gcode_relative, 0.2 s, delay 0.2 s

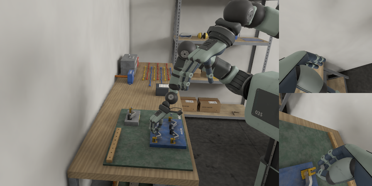R 407 -411 957, 4 2 -100, 100 9 4, 4, tips 13 32 104, 20 49 105, 5 48 105, -8 35 47. L 567 58 1415, 0 0 -100, -100 0 0, 81, tips 13 10 103, 18 -89 104, 3 -89 105, -11 -90 102. Base. Camera 951 507 1613, -40 -84 -38, -90 43 2

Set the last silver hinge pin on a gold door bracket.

T1 G91 G1 X0.0 Y-0.1 Z-2.5 A0.0 B0.0 C0.0 S0.0
T1 M100 (thumb) 0.3 -1.0 0.9
T1 M100 (index) -0.9 -1.6 -0.2
T1 M100 (ring) 0.0 1.0 -0.7
